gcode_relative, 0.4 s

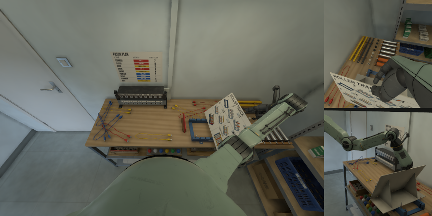R 590 -566 344, 47 45 -76, 2 -86 -50, 0, tips 22 39 147, 27 64 148, 8 54 76, -14 52 68. Base. Head 2 51. Camera 106 3 948, 63 3 -78, 4 -100 0

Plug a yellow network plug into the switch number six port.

G91 G1 X2.3 Y3.6 Z41.4 A-0.8 B-0.1 C1.4 S25.4
M100 (thumb) -1.2 -9.9 1.1
M100 (index) -5.3 15.5 1.4
M100 (middle) 0.0 -0.6 9.5
M100 (ring) 0.1 -2.6 8.6
